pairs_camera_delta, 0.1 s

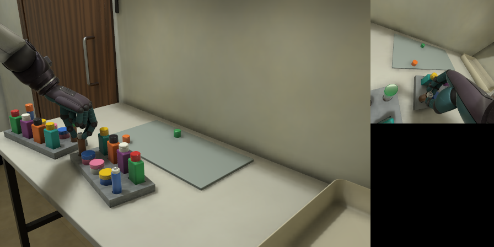R -275 25 877, -1 93 38, 100 -3 9, 12, tips 16 32 125, 25 59 126, 7 59 125, -10 43 56, -22 42 51. Base. Camera 430, 1 -93 -37

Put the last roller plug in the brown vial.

position x=+1 y=-5 z=-2 rotation rx=-0.3 ry=-0.1 rz=+0.1 grip=+5 thumb thumb_x=+0 thumb_y=-2 thumb_z=+0 index index_x=-1 index_y=+3 index_z=+0 middle middle_x=+0 middle_y=+3 middle_z=+0 ring ring_x=+0 ring_y=-1 ring_z=+0 little little_x=+1 little_y=-1 little_z=+1 | base forward=+0 left=+0 turn_left=+0.0
